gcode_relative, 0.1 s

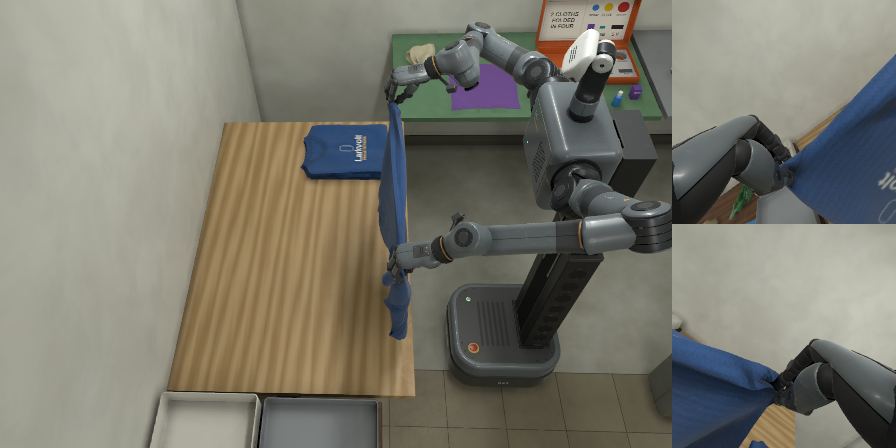R 527 -147 620, 37 1 -93, 93 2 37, 0, tips 15 39 124, 24 53 125, 6 50 126, -13 48 121. L 515 376 536, 24 0 -97, -97 -2 -24, 2, tips 15 -35 124, 24 -54 125, 6 -55 126, -13 -47 121. Base. Camera 592 1104 1758, 6 -58 -81, -100 -4 -5

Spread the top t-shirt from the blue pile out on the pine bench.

T1 G91 G1 X1.0 Y0.0 Z-10.2 A-0.1 B0.7 C0.0 S0.6
T2 G91 G1 X0.9 Y0.7 Z-4.6 A0.0 B0.0 C0.0 S0.0
